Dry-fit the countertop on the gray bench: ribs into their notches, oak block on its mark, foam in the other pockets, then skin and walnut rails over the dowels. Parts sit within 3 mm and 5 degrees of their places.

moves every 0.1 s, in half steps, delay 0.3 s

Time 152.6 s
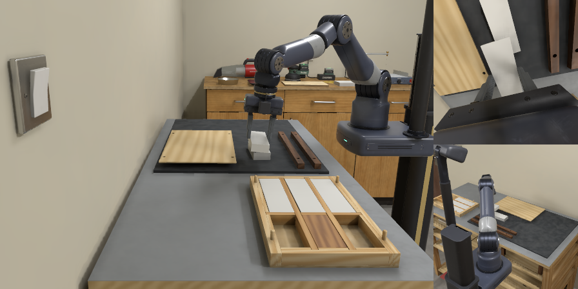C515 R533582552491600504600509502052e599500605

B498569500
B498571500
B499572500
B499571500
B498569500
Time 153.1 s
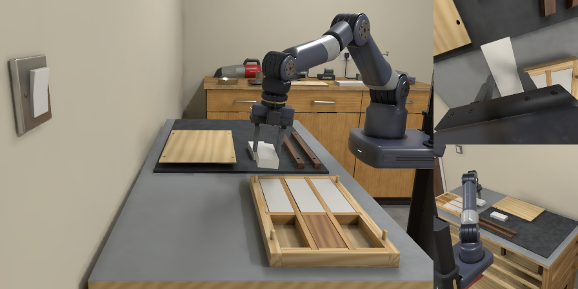C515 R535582516491600504600509502052e601500569

B498568500
B498564501
B498561501
B498557500
B499552500
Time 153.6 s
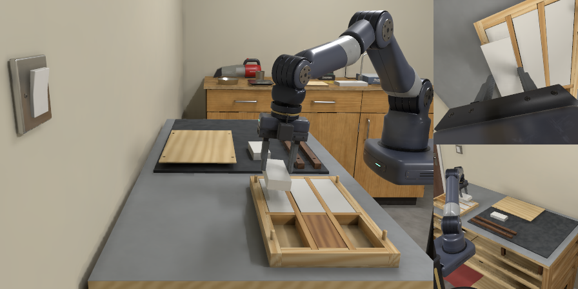C515 R537582477491600504600509502052e602499531

B499545500
B499539500
B499533500
B499526500
B500519500
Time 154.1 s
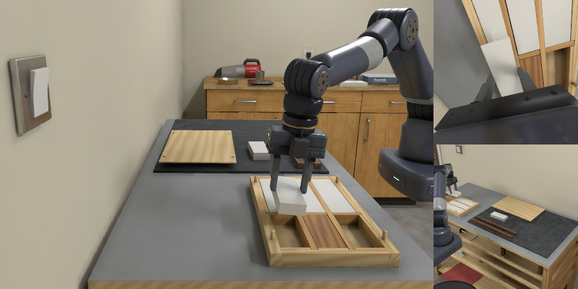C515 R539582447491600504600509502052e604499501

B500512500
hold
hold
hold
hold
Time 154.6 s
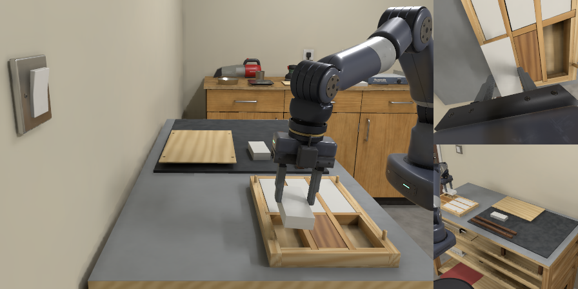C515 R540582434491600504600509502052e605499488

R502500501
R500510500
R498522499
R498528499
R498526499
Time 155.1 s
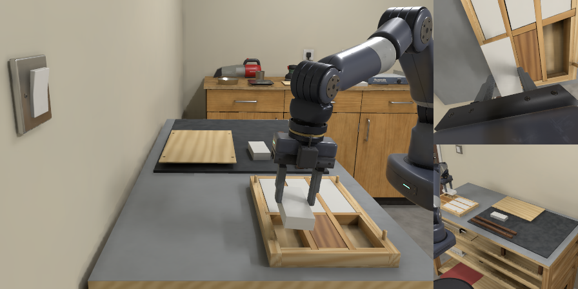C515 R540582434491600504600509502052e605500488

R499514502
R501502503
hold
hold
hold
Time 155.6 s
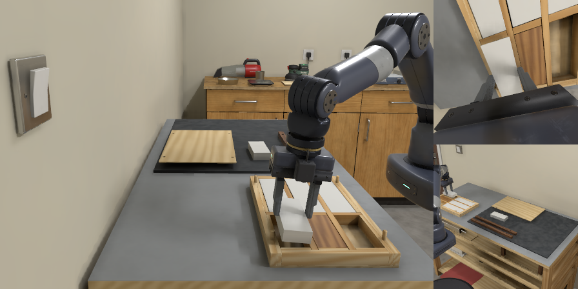C515 R539588434491600504600509502052e603503486

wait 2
R497500503500498500500
R494502504500496500500
R496506505
R499508502
R504506499
R508502496
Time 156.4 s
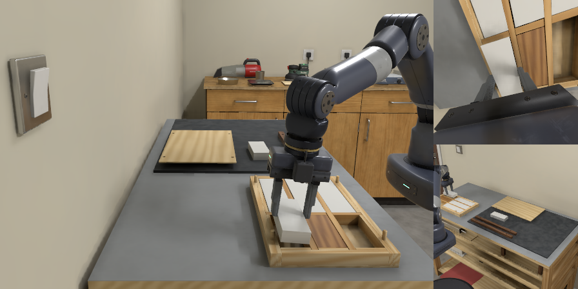C515 R538589434491600504600509504052e603503486

R505502498498500495500
R502504501495500490500
R499506504493500489500
R499504504493500489500
R499502502496500492500
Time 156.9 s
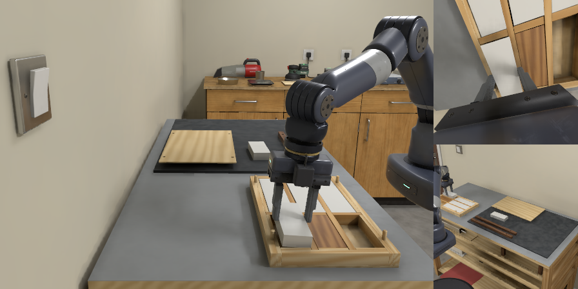C515 R539590433493600503600507504052e602504486

hold
hold
hold
R501506503
R501514503
R501516503
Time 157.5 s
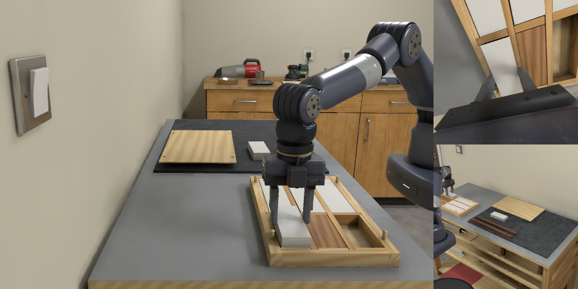C515 R538592433500600500600500504052e599507487

R501514503500500500510
R501508503500500500509
R501502503
hold
hold
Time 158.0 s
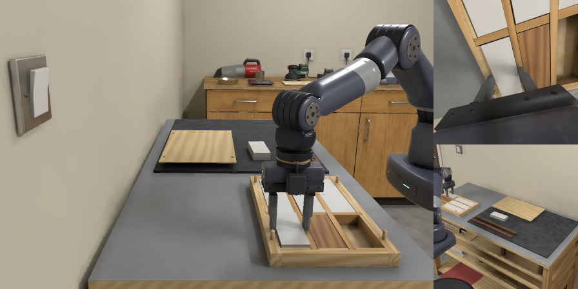C515 R538595434500600500600500504054e599509486

hold
R503472503
R502446511
R500444547
R499460585
R501478609
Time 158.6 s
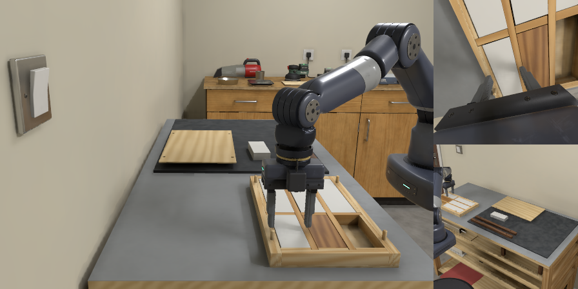C515 R538594434500600500600500504061e599508487

R501490620
R498498621
R498498623500498500500
R500498621
R500496623
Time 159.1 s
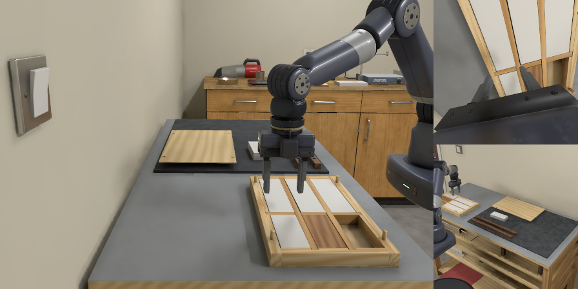C515 R537585459500600499600500504061e602492500

R500498623
R500498621
R501498620
R499496619502498501503
R498498621
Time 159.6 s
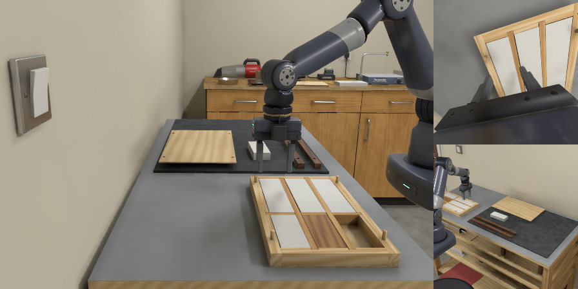C515 R537585492500600499600500504061e604482517

R498498623
R500498621
R500498623
R500498621
R498498621
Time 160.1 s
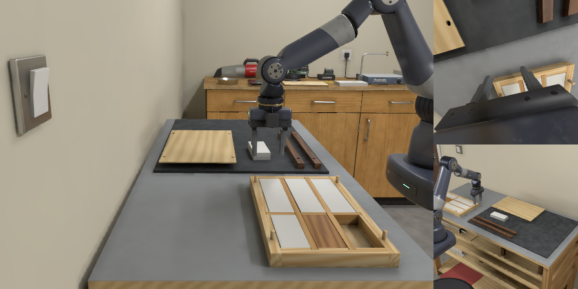C515 R536585525500600499600500505064e606478532

R498498621500498500500
R500498621
R500498617
R499502608
R500514577
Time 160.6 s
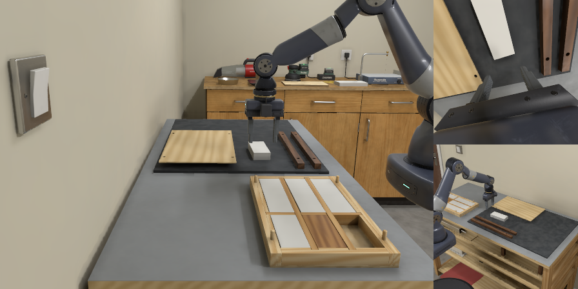C515 R536584559500600499600500506064e606478547

R502526541
R501518515
hold
hold
hold
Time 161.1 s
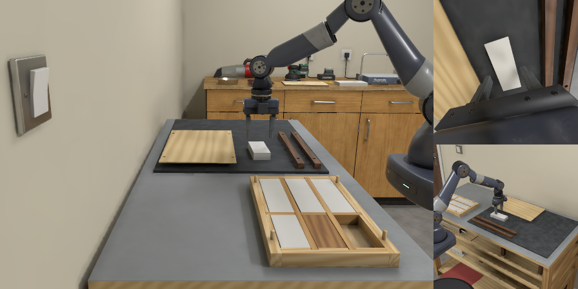C515 R536588579500600499600500506064e603482558

hold
hold
R501500496
hold
hold
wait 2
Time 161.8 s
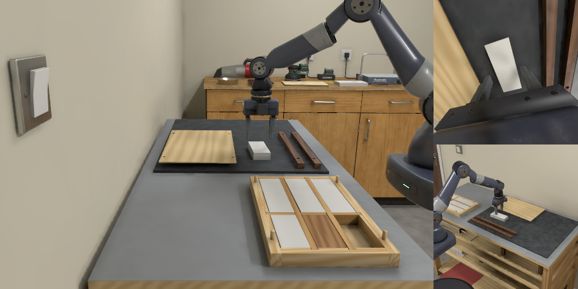C515 R535588579500600499600500506064e603482558

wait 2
R502516501
R502534501
R503538499
R503530499
R502514501
hold
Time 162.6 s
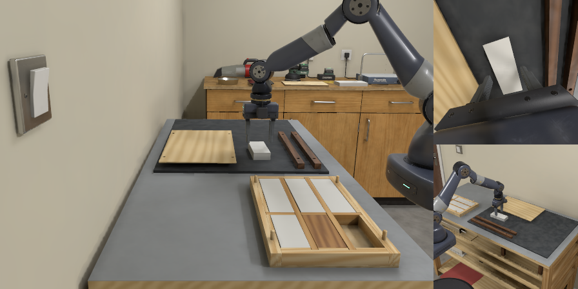C515 R535592579500600499600500506064e601484558

hold
R503500499500500500486
hold
hold
hold
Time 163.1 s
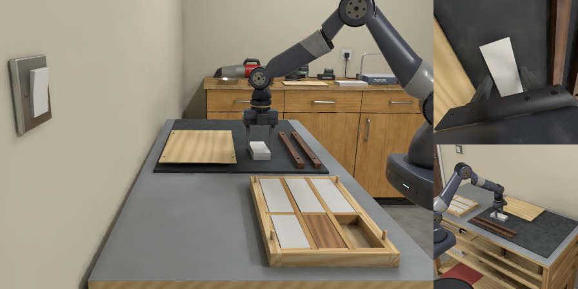C515 R536596579500600499600500506064e600485559

R502498501500500500496
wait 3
R502470501
R501442496
R506424483
R512426462
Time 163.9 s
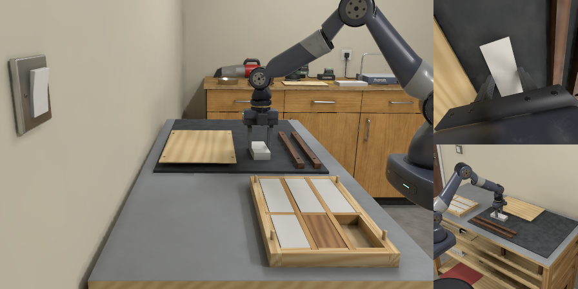C515 R536596579500600499600500506052e600485559

R521450427501500498500
R528482395501502496500
R531498381
R531498379501502498500
R531498381
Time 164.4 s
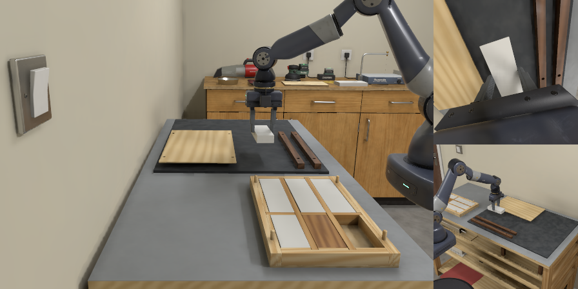C515 R538580570500600500600500506052e608477553

R531500381501500498500
R531500381499502497500
R531498381499502497500
R533498382
R531500381501502498500
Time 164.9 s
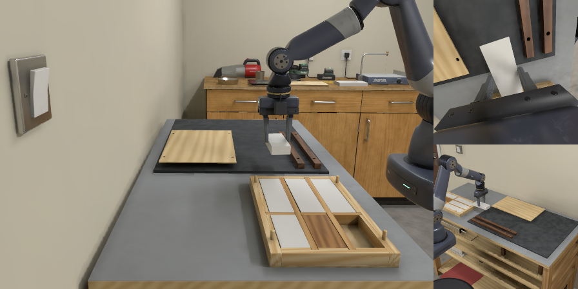C515 R546580538502600501600498505052e614472538

R530500383501502498500
R531500381499502497500
R531498381499502497500
R531498381
R530498379499500497500
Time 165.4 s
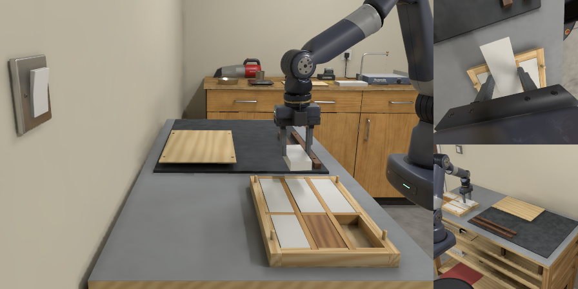C515 R554580505504600502600496503052e617471525

R531500381499502496500
R530500383
R530498383501502498500
R531498381
R529502385
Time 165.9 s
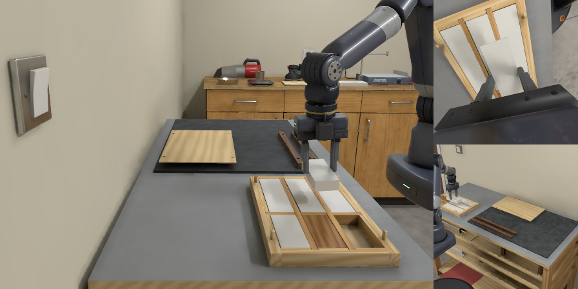C515 R562580472507600503600493501052e617475510

R526514401499502497500
R521528420
R513538454
R506538485
R503524499
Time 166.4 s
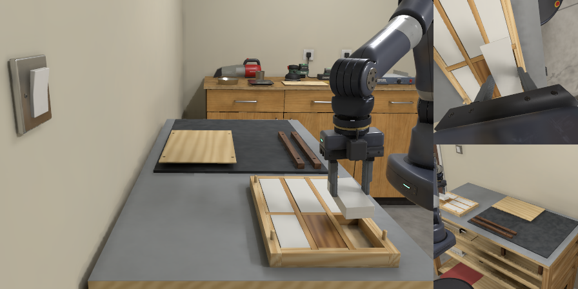C515 R569581440509600504600491500052e617485493

hold
R501500503
hold
hold
hold
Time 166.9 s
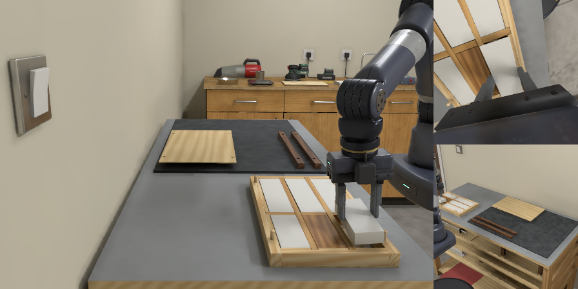C515 R571589434509600503600491500052e615490488

hold
R501498504
hold
hold
R501498503
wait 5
R505502504500498500500
R509504505500496500500
R507508505500496500500
R504510501
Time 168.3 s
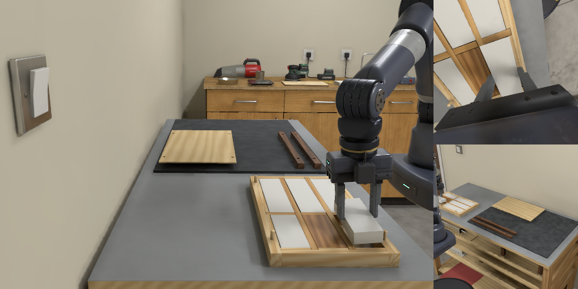C515 R571589434509600503600491500052e615489488

R498506499
R497502497499500502500
R498502499496500505500
R502504501494500511500
R503504503493500512500
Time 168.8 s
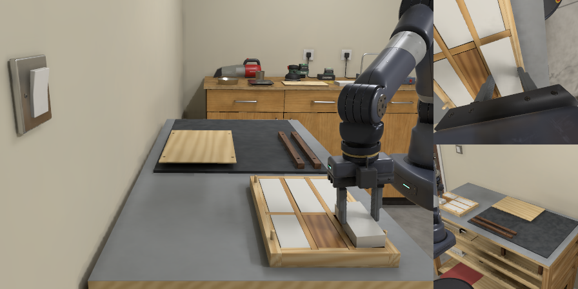C515 R572591435509599504600491502052e615490488

R504504501494500511500
R501502503
hold
R501500503499500502500
hold
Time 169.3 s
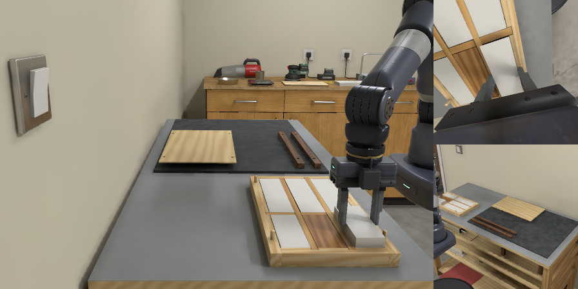C515 R572593434501600500600499502052e617487489

hold
R502504501
R502512501
R501514503
R501512503500500500510
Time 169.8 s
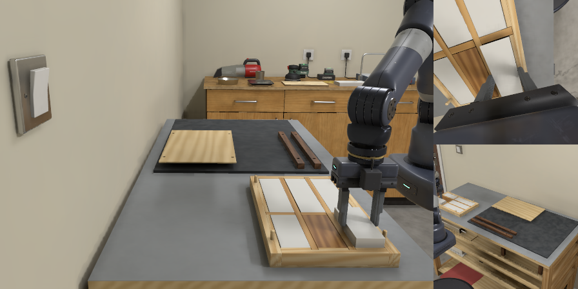C515 R572593434500600499600500502052e618487489

R501506503500500500509
hold
hold
hold
hold
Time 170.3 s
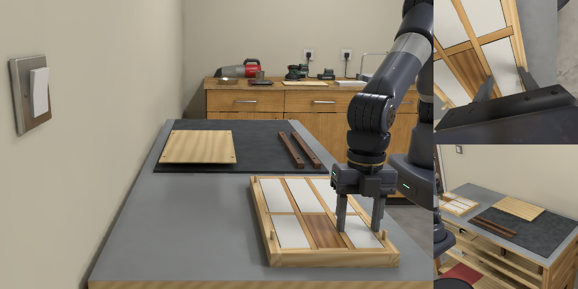C515 R572596434500600499600500502057e617488488

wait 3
R501472503
R499448508502496501519
R486442533513482511500
R469452561525466520526
R460466581536454524500
R453482594544448525500
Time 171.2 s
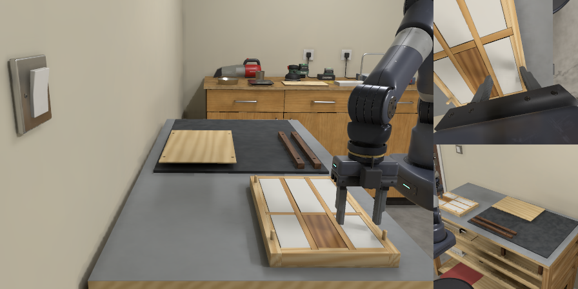C515 R572591435499600500600501503062e618486490

R452490595549448522500
R454490592551450519500
R454488592553448513500
R454486590556450510500
R457486589557452508500
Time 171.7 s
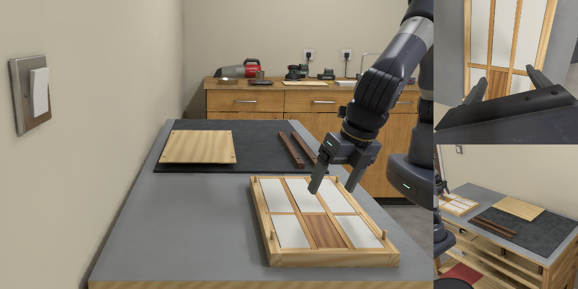C515 R562583453477594524590512541088e622481494

R458488587558454504500
R458486587559456502500
R456486584560458499500
R459488583562460495500
R459488583562462493500
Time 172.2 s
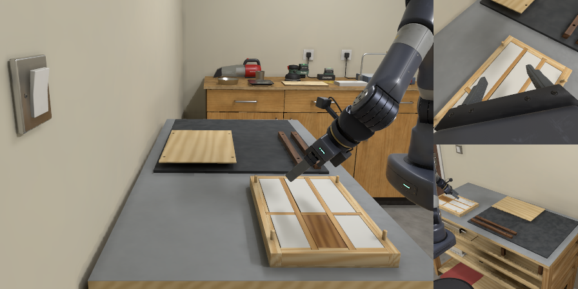C515 R550580477451572549561488579088e620481496

R459488583560466492500
R460488581559468490500
R460488581558470487500
R460490579556472486500
R462490582556472486500
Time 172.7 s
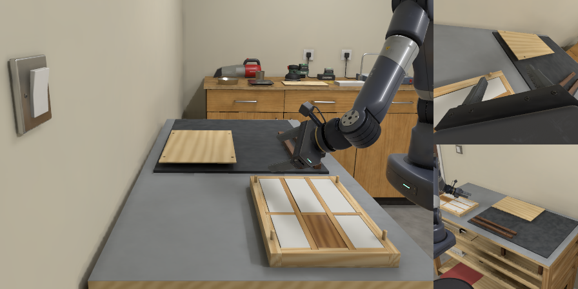C515 R537577502431541559525437573088e614483499

R462490582556474486500
R460490581556476486500
R462490575550480486500
R471492562540484489500
R482494543528490493500
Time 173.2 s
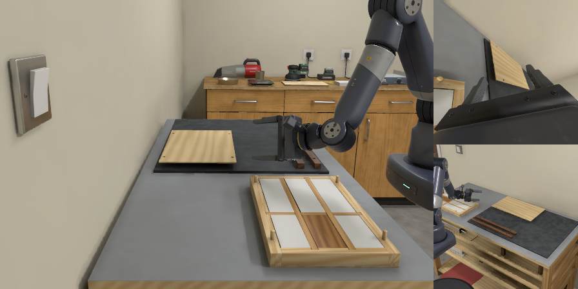C515 R526574524419520555498405533088e604485509

R492496523
R499498508504498499500
hold
hold
hold
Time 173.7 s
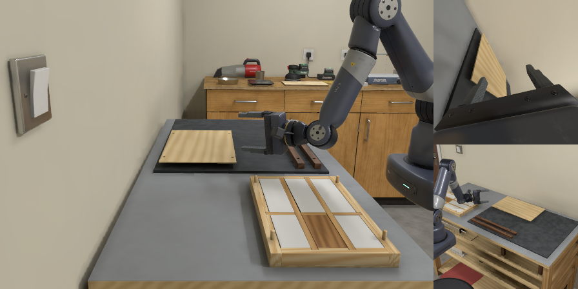C515 R518573538414511549487401500088e598487519

B500492500
B500479500
B500465500
B501454500
B501446500
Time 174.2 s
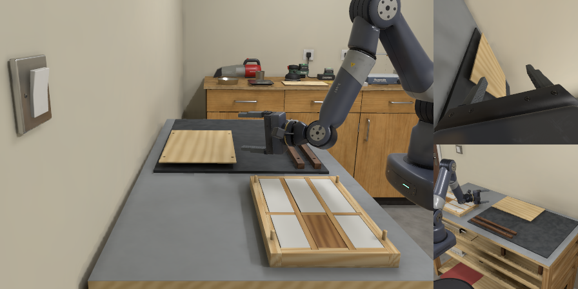C515 R519573539413511549487401499088e598487520

B501441500
B501440501
B501444501
B500452500
B500461500
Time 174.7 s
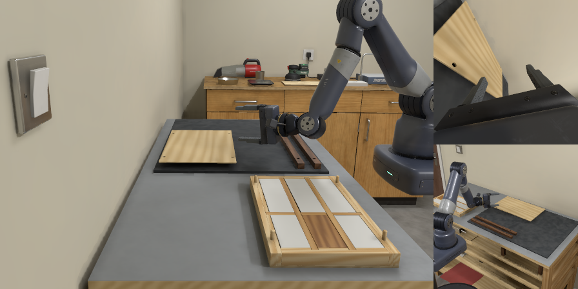C515 R517573568413511549487401500088e597487545

B500474500
B500489500
R501498496
hold
hold
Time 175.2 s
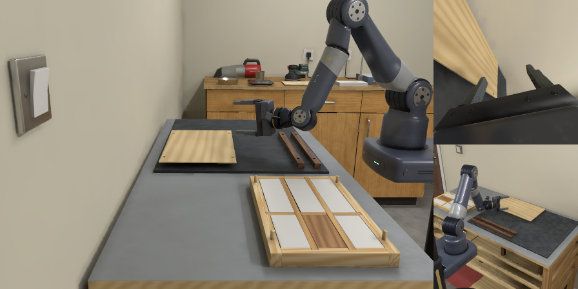C515 R517573589413511548487401500088e596487569

hold
hold
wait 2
R503518503
R504538506
R504548508
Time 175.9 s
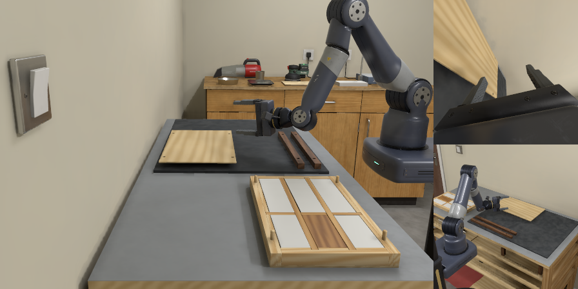C515 R517572588413511549487401500088e596487569

R502546505498500499500
R501540503
R499534504
R491524507
R483512513
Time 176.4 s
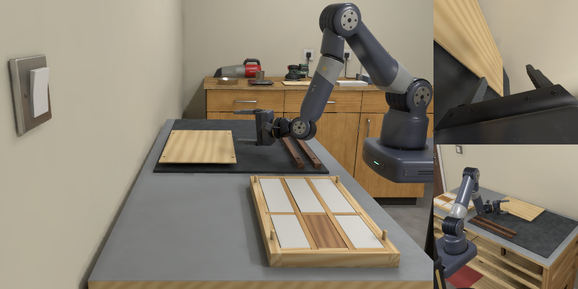C515 R517582589413511549487401500088e590494568

R479502516
R477500515
R477498515
R480498514
R488498509
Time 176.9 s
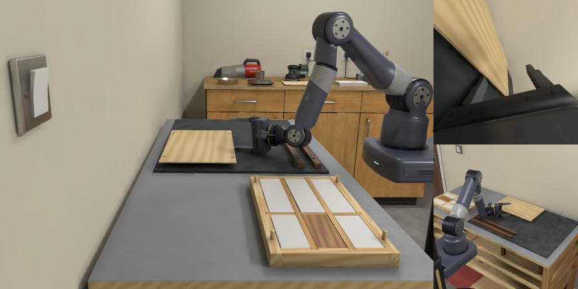C515 R514588591413511549487401500088e586499569

R497498503
hold
R504498501500502500460
R502498501500502500460
R502498501500500500460
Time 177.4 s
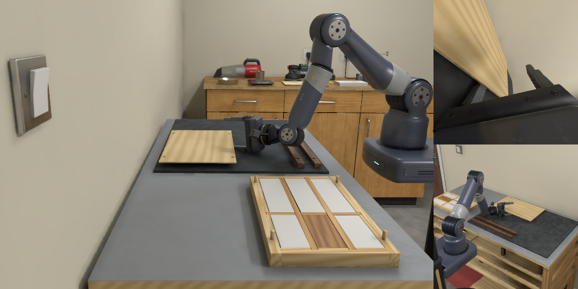C515 R509588594413512549487401500088e585500572

R502498501500498500460
R501498503499500502460
R501498503499500502460
R502498501500500500460
R502498501500500500460
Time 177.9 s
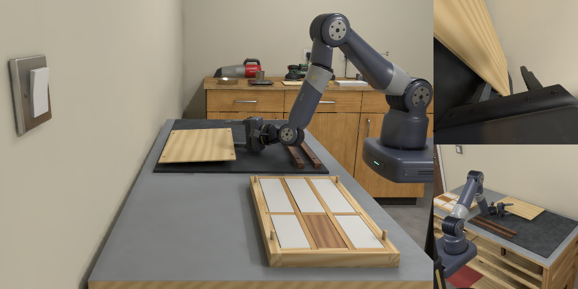C515 R509588594414512549487401500065e585500572

R502498501500500500467
hold
hold
hold
hold
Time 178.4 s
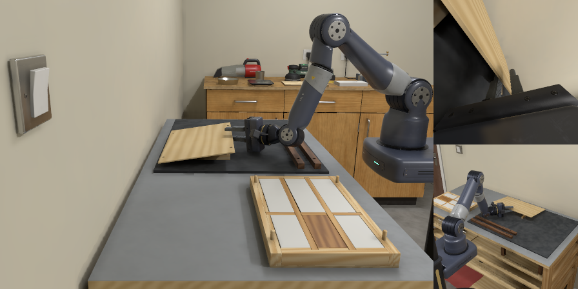C515 R509588594414511549487401500015e585500572

hold
hold
hold
R502496501
hold
hold
